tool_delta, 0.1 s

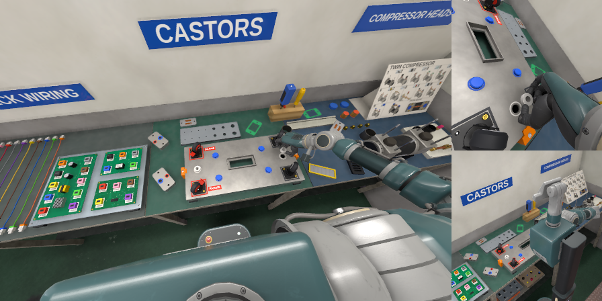R 281 637 363, -2 100 2, -70 -3 71, 13, tips 17 26 106, 17 65 107, 6 43 68, -10 41 61, -22 40 55. Base. Head -10 60. Camera 718, 0 87 50, 100 0 0

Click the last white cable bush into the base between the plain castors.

R500488521499500499498t500500500i500497499m500500501r500500500l500500500 B500500500 E501500
